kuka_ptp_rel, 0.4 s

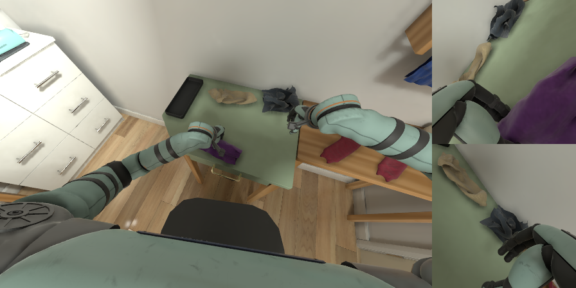R joints 49 66 -47 128 69 -97 99, 470 -211 902, 0 0 -100, 100 0 0, 40, tips 13 13 105, 18 66 105, 3 66 106. L joints 34 27 -46 114 41 -95 71, 442 49 786, 1 0 -100, -94 35 -1, 31, tips 13 -4 104, 18 -47 106, 4 -48 105. Torso joints 228. Base. Camera 137 9 1333, 46 8 -88, 13 -99 -2

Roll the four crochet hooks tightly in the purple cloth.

R: GRIP(40.1)
L: PTP_REL {A1 0.52, A2 0.59, A3 0.61, A4 0.50, A5 1.54, A6 -0.29, A7 -0.76}
L: GRIP(15.9)
